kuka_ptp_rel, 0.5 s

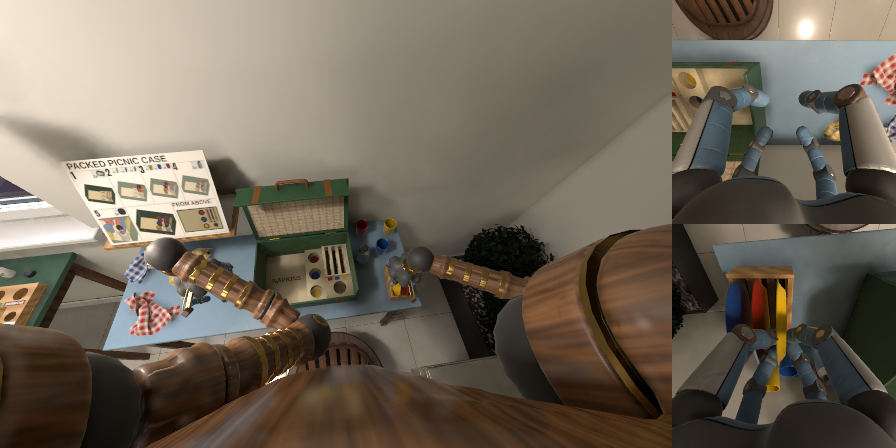R joints 91 59 -139 122 27 -69 16, 402 -313 149, 17 -1 -99, 74 66 12, 8, tips 0 -13 178, 14 1 178, 1 14 178, -10 -1 178. L joints 107 -31 -64 133 -31 -115 -105, 389 375 298, 0 0 -100, -71 71 0, 65, tips 0 42 179, 42 0 179, 0 -42 179, -42 0 179. Torso joints 632. Base. Camera 103 -12 1083, 53 -7 -84, -13 -99 0

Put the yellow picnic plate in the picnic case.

R: PTP_REL {A1 0.11, A2 2.04, A3 1.92, A4 4.60, A5 1.97, A6 -3.08, A7 0.68}
R: GRIP(0.0)
R: SET_index({index_x 0.0, index_y -1.2, index_z 0.1})
L: GRIP(65.4)
